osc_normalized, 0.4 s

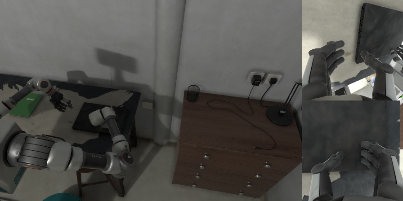R 536 -298 -1, 43 0 -90, 1 -100 0, 39, tips 0 -29 145, 23 28 146, 0 28 146, -23 28 146. L 600 1 38, 0 -42 -91, 0 -91 42, 39, tips 0 29 145, 23 -28 146, 0 -28 146, -23 -28 146. Base. Camera -228 -725 1225, 63 11 -76, 17 -98 0

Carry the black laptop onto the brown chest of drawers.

[0.002, -0.040, 0.070, 0.002, 0.007, 0.001, 0.37, 0.000, 0.000, 0.000, 0.000, 0.000, 0.000, 0.000, 0.000, 0.000, 0.000, 0.000, 0.000, 0.002, -0.042, -0.011, 0.000, 0.000, 0.000, 0.38, 0.000, 0.000, 0.000, 0.000, 0.000, 0.000, 0.000, 0.000, 0.000, 0.000, 0.000, 0.000, 0.000, 0.000, 0.000]
